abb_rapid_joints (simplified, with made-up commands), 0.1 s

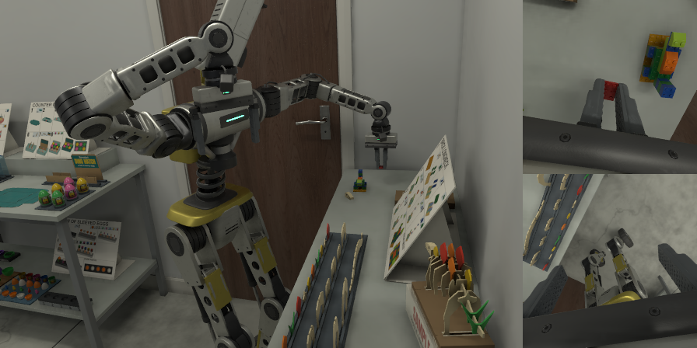R joints 137 58 -100 109 -57 110 -101, 340 -259 418, 0 0 -100, -41 -91 0, 110. L joints 86 99 -104 92 90 -71 99, 293 572 91, 1 1 -100, -96 -27 -1, 15. Torso joints 440. Base. Camera 950 -854 651, -62 70 -34, 77 63 -10
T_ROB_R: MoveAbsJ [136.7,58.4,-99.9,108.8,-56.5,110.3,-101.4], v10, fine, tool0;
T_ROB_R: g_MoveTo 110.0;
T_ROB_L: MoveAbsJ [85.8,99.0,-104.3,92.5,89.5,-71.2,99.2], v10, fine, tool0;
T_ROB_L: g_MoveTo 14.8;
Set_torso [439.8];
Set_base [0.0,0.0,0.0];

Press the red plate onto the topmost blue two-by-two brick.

T_ROB_R: MoveAbsJ [136.6,58.5,-99.9,108.9,-56.6,110.1,-101.4], v20, fine, tool0;
T_ROB_L: MoveAbsJ [89.6,108.6,-105.2,102.4,87.0,-74.7,104.8], v400, fine, tool0;
T_ROB_L: g_MoveTo 0.0;
Set_torso [441.1];
Set_base [0.0,-0.1,0.0];
